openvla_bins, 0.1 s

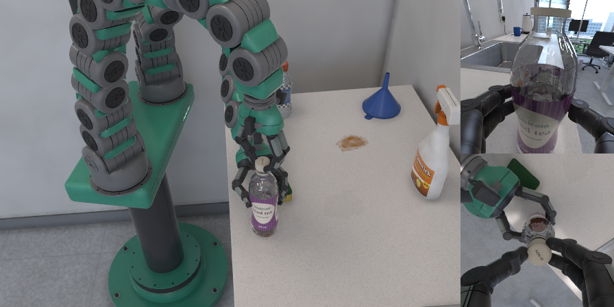R 65 14 940, 7 75 66, 83 33 -46, 20, tips 0 -18 144, 12 19 146, -12 19 146. L 79 101 1016, 18 82 -54, -98 15 -9, 51, tips 0 38 144, 12 -29 146, -12 -30 146. Camera 861, -6 -74 -66

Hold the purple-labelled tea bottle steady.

128 128 128 130 159 155 11 128 128 128 128 128 128 128 128 128 128 128 128 128 128 128 72 128 128 128 128 128 128 128 128 128
